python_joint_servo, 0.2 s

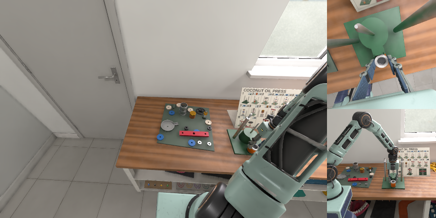R joints 45 44 -1 98 2 38 -46, 388 -376 75, 0 0 -100, -3 -100 0, 43. Torso joints 399. Base. Camera 1 139 737, 70 4 -71, 6 -100 0
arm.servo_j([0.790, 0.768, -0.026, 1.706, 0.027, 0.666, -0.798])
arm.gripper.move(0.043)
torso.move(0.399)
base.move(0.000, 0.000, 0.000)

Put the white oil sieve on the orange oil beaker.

arm.servo_j([0.790, 0.773, -0.026, 1.706, 0.027, 0.660, -0.798])
arm.gripper.move(0.042)
